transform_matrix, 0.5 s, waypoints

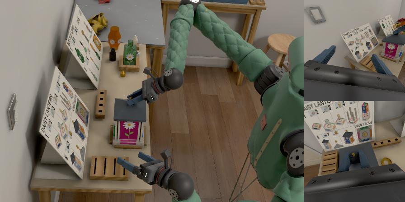R 707 -168 973, 81 -3 -59, -4 -100 0, 27. L 716 231 1038, 74 -67 -11, -64 -63 -43, 110. Camera 800 1238 2115, -10 -77 -63, -99 6 9
right matrix: 0.586 -0.036 0.810 0.707 -0.021 -0.999 -0.029 -0.168 0.810 0.000 -0.586 0.973; gripper: 0.027
left matrix: -0.218 -0.640 0.737 0.716 -0.391 -0.634 -0.667 0.231 0.894 -0.433 -0.112 1.038; gripper: 0.110

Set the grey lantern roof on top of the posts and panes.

right matrix: 0.585 -0.036 0.810 0.708 -0.021 -0.999 -0.029 -0.168 0.810 -0.001 -0.586 0.973; gripper: 0.042
left matrix: -0.219 -0.640 0.737 0.716 -0.391 -0.635 -0.667 0.231 0.894 -0.434 -0.111 1.038
